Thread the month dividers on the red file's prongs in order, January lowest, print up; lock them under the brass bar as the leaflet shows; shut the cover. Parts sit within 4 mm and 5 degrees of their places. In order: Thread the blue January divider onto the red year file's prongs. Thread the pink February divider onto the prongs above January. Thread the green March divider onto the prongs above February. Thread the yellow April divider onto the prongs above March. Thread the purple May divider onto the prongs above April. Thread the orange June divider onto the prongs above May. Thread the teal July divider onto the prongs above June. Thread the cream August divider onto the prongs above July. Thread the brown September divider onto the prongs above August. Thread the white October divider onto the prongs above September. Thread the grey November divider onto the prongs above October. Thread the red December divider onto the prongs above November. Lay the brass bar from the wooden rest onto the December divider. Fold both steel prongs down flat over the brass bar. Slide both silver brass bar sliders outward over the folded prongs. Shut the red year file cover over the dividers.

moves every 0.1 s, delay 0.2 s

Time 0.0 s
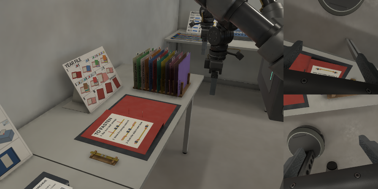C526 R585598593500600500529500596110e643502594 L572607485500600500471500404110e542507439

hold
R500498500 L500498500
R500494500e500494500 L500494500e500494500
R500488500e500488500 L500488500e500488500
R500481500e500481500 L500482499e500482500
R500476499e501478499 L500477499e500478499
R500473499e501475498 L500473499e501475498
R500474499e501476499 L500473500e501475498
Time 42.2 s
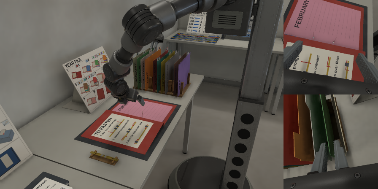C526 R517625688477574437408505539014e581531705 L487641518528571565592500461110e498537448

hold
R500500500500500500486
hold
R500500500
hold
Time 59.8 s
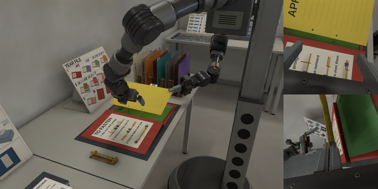C526 R537648565410520461511596525000e621605642 L487640518528571565592500461110e498537448

R500505500500499500500
R500507500
R500508501
R500510500
R500512500
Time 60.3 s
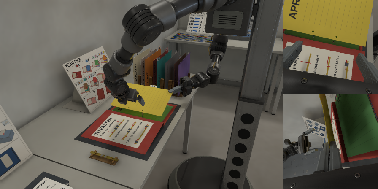C526 R536650565411521460511596525000e621605642 L487641518528571565592500461110e498537449

R500514500
R500514501500500501500
R500515501
R500515501
R500513500
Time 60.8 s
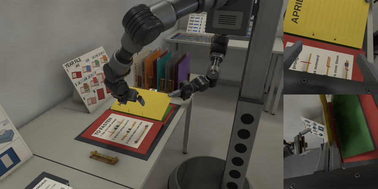C526 R536656565410520460511596525000e621606639 L487641518528571565592500461110e498537449

hold
hold
hold
R500500501500500500532
hold
hold
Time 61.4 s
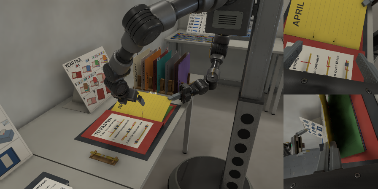C526 R536661565410520460511596525000e621607635 L487641518528571565592500461110e498537449

hold
hold
hold
R500500500501500499500
R500504499507500497500
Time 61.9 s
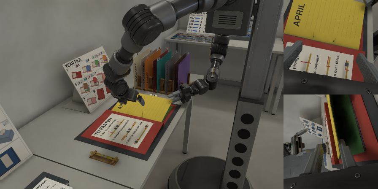C526 R536661565410520460511596525032e620607635 L487641518528571565592500461110e498537449

R500508499513500494500e493499503
R501511500517500493500
R501511502518500492500
R502511505517500492500
R503508506516500492500
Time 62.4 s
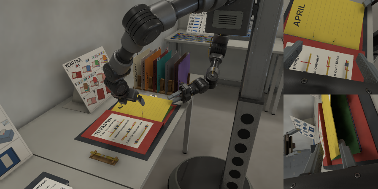C526 R536663565412531464516591539032e619606636 L487640518528571565592500461110e498537449

R504506507516500493500
R503504508516500493500
R503504507515500493500e494500499
R502505506514500493500
R502505505515500493500
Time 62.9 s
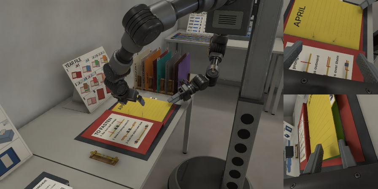C526 R538667568417550476526573563032e618606637 L487640518528571565592500461110e498537449

R502503505515500493500
R502501503510500496500
hold
hold
hold
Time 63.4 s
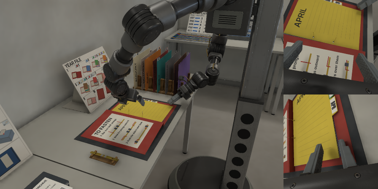C526 R539669570423563489533554578032e616606634 L487641518528571565592500461110e498537449

R506480500500493503482
R512459499500487506500e503494535
R517445499500482509500e502490546
R517444499500482509500e500488545
R518444501500481509500e500486545
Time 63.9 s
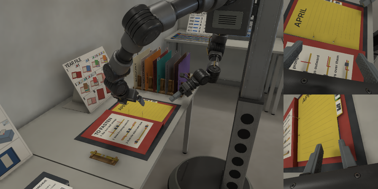C526 R541662570422560483525554580029e616606640 L487641518528571565592500461110e498537449

R517444502500481508500e499484545
R515446506501481508500e497480546
R514448509502481508500e493476547
R513452515502481508500e490470550
R511457519503481508500e487464553
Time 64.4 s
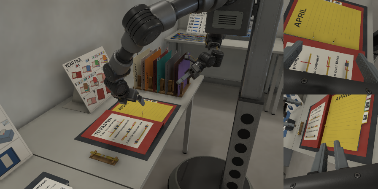C526 R548637571423551461495555583014e616599662 L487641518528571565592500461110e498538449

R509462526504481508500e486455556
R508467530505481507500
R507474536506482506500
R507481541508482505500
R509488547509482505500
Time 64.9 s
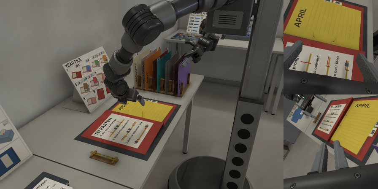C526 R554614582434544439459546579014e610580687 L487640518528571565592500461110e498537449

R510493551510482504500e509432541
R512499554510483503500e517436533
R513502556511484502500e523443525
R515504556511486502500e528451518
R517505557511487502500
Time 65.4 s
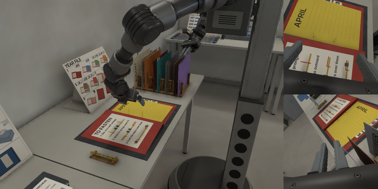C526 R558609605449549429434530569014e612549709 L487641518528571565592500461110e498538449

R518505556511487501500
R520504557511488500500
R521502556510489500500
R523501555509489500500
R524500554509489500500
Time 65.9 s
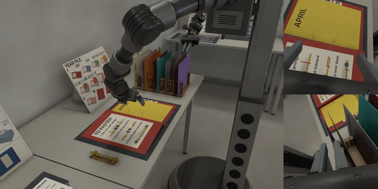C526 R566610632463561430419516556014e628529715 L487640518528571565592500461110e498537449

R525499554510490500500
R525499554510491501500
R524499550508492501500
R516499534505495500500
R507499515
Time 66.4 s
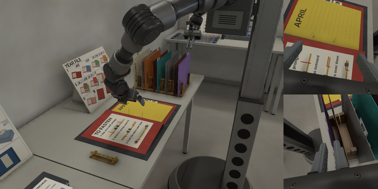C526 R577610658474571435410507544014e644520714 L487640518528571565592500461110e498537449

R500500503501499499500
hold
R500500500
hold
R500509497
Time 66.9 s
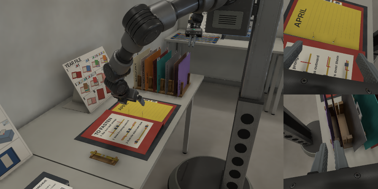C526 R581610667477574437408505539014e647519713 L487640518528571565592500461110e498537449

R496526491
R495537486
R494536486
R497526490
R499513495
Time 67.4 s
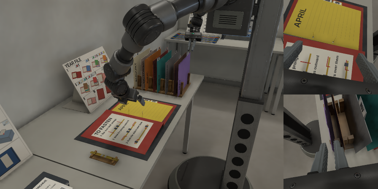C526 R580618664477574437408505539014e641522714 L487640518528571565592500461110e499537449

hold
hold
hold
R500500500500500500486
hold
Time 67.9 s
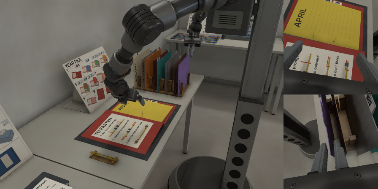C526 R579625661477574437408505539014e636525715 L487640518528571565592500461110e498537449

R500500500
hold
R499497499
R496481489498500502500
R491465478496500504500
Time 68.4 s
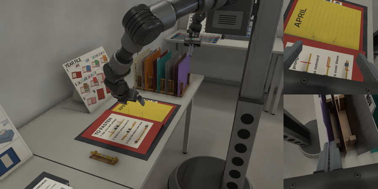C526 R579625661477574437408505539000e636525715 L487640518528571565592500461110e498537449

R485459464492500506500
R480464454488500506500
R476468448485501506500e484506502
R474470448485502506500e478508502
R473473449485503505500e472510502
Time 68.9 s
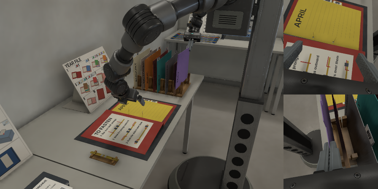C526 R574611649472567431408503539000e639523714 L487640518528571565592500461110e498537449

R472475448484504504500e469518500
R471478448483506502500e467524498
R470482449483509500500e465529495
R472488450483511497500
R475494453483512495500
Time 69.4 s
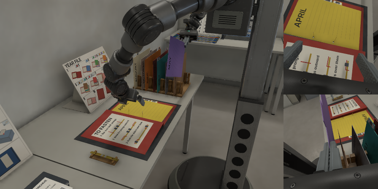C526 R561598623464545418410507543000e625530715 L487641518528571565592500461110e498537449

R480499456484513494500
R484502459485513493500
R488504462485514492500
R489505465486514492500e486545476
R491506468486515491500e490545473
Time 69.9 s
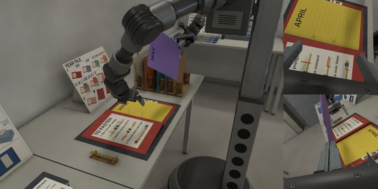C526 R550595600450526417422528556000e610549708 L487641518528571565592500461110e498537449

R491507469487515491500
R492508471487515491500
R493508472488514491500
R493510472487514490500
R492512473487514490500
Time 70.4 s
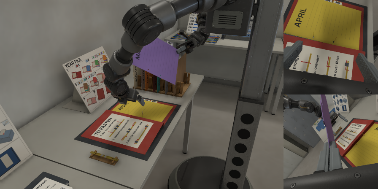C526 R545598585434517427443553563000e606571695 L487641518528571565592500461110e498537448

R492517474487514490500
R492521476487514490500e506534455
R492529479487513490500
R492536483486512490500
R493544488485511490500
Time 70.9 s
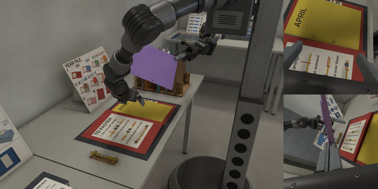C526 R542605572421516440469574560000e609591674 L487640518528571565592500461110e498537449

R494550491485511490500
R495555495485511490500e510515468
R495557497485510490500e508514468
R496559499485510490500e509513466
R496557500486510491500e511512464
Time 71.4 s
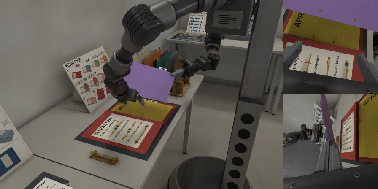C526 R538624566414517452492589545000e615601656 L487640518528571565592500461110e498537449

R498536501491507494500e507507476
R500516501
hold
hold
hold
